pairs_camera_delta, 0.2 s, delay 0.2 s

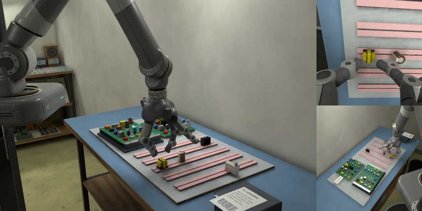R 10 142 1049, 6 96 29, 86 -20 47, 30, tips 0 -28 175, 30 125 157, 0 25 178, -30 118 163. Base. Camera 1301, -3 -96 -27

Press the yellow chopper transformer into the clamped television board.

position x=+1 y=+12 z=+2 rotation rx=-0.1 ry=+0.0 rz=-0.4 grip=+1 thumb thumb_x=+0 thumb_y=+0 thumb_z=+0 index index_x=+0 index_y=+0 index_z=+0 middle middle_x=+0 middle_y=+0 middle_z=+0 ring ring_x=+0 ring_y=+6 ring_z=-6 | base forward=+0 left=+0 turn_left=+0.0
